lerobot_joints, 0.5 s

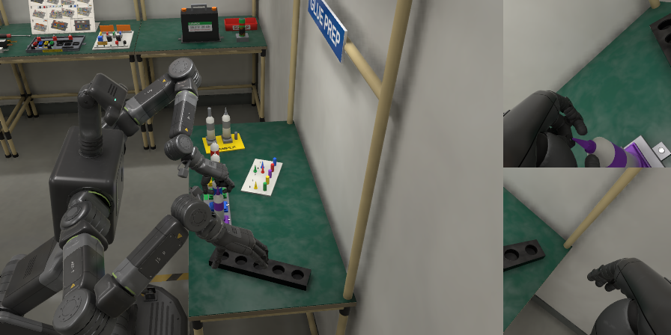R joints 126 81 -86 115 88 -83 29, 450 -369 1022, 0 0 -100, 100 9 0, 96, tips 15 -12 123, 21 106 124, 4 106 125, -13 107 122, -28 104 102. L joints 129 27 -112 135 61 -77 108, 418 57 891, 9 2 -100, -99 8 -9, 15, tips 18 -24 107, 18 -65 108, 7 -44 69, -10 -41 62, -21 -39 55. Torso joints 180. Base. Camera 401 -1155 1898, 8 80 -60, 99 -10 0
{"right_j1.pos": 126.4, "right_j2.pos": 80.9, "right_j3.pos": -86.3, "right_j4.pos": 114.8, "right_j5.pos": 88.4, "right_j6.pos": -83.2, "right_j7.pos": 29.5, "right_grip.pos": 100, "right_thumb_x.pos": 15.0, "right_thumb_y.pos": -12.0, "right_thumb_z.pos": 123.1, "right_index_x.pos": 21.1, "right_index_y.pos": 105.6, "right_index_z.pos": 124.2, "right_middle_x.pos": 4.0, "right_middle_y.pos": 106.3, "right_middle_z.pos": 125.3, "right_ring_x.pos": -12.5, "right_ring_y.pos": 106.7, "right_ring_z.pos": 121.6, "right_little_x.pos": -28.1, "right_little_y.pos": 104.4, "right_little_z.pos": 102.2, "left_j1.pos": 128.7, "left_j2.pos": 27.5, "left_j3.pos": -112.2, "left_j4.pos": 134.7, "left_j5.pos": 60.6, "left_j6.pos": -77.3, "left_j7.pos": 108.4, "left_grip.pos": 16, "left_thumb_x.pos": 17.8, "left_thumb_y.pos": -24.4, "left_thumb_z.pos": 107.0, "left_index_x.pos": 17.8, "left_index_y.pos": -65.0, "left_index_z.pos": 107.6, "left_middle_x.pos": 6.5, "left_middle_y.pos": -44.3, "left_middle_z.pos": 68.9, "left_ring_x.pos": -9.6, "left_ring_y.pos": -40.9, "left_ring_z.pos": 61.8, "left_little_x.pos": -21.4, "left_little_y.pos": -39.1, "left_little_z.pos": 55.2, "t1.pos": 180.1, "forward.pos": 0.0, "left.pos": 0.0, "turn_left.pos": 0.0}

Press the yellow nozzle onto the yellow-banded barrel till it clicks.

{"right_j1.pos": 126.4, "right_j2.pos": 80.9, "right_j3.pos": -86.3, "right_j4.pos": 114.8, "right_j5.pos": 88.4, "right_j6.pos": -83.2, "right_j7.pos": 29.5, "right_grip.pos": 100, "right_thumb_x.pos": 14.9, "right_thumb_y.pos": -12.0, "right_thumb_z.pos": 123.1, "right_index_x.pos": 21.1, "right_index_y.pos": 105.6, "right_index_z.pos": 124.3, "right_middle_x.pos": 3.9, "right_middle_y.pos": 106.3, "right_middle_z.pos": 125.3, "right_ring_x.pos": -12.6, "right_ring_y.pos": 106.7, "right_ring_z.pos": 121.6, "right_little_x.pos": -28.2, "right_little_y.pos": 104.3, "right_little_z.pos": 102.2, "left_j1.pos": 131.2, "left_j2.pos": 28.6, "left_j3.pos": -109.9, "left_j4.pos": 133.9, "left_j5.pos": 65.2, "left_j6.pos": -78.0, "left_j7.pos": 106.1, "left_grip.pos": 11, "left_thumb_x.pos": 17.8, "left_thumb_y.pos": -28.8, "left_thumb_z.pos": 106.0, "left_index_x.pos": 17.9, "left_index_y.pos": -65.6, "left_index_z.pos": 107.6, "left_middle_x.pos": 6.5, "left_middle_y.pos": -43.3, "left_middle_z.pos": 73.8, "left_ring_x.pos": -9.8, "left_ring_y.pos": -40.7, "left_ring_z.pos": 65.0, "left_little_x.pos": -21.6, "left_little_y.pos": -39.2, "left_little_z.pos": 57.8, "t1.pos": 180.1, "forward.pos": 0.0, "left.pos": -0.2, "turn_left.pos": 0.0}
